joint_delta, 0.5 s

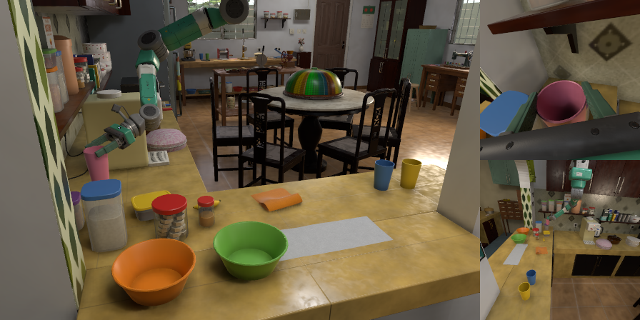R joints 12 70 -129 85 -25 -55 -56, 559 321 1083, 83 45 -31, 48 -88 0, 68. Torso joints 447. Base. Camera 397 1476 1467, -26 -89 -37, -96 28 0

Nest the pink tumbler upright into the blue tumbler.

R608518420725362493460493 T499 B500500500
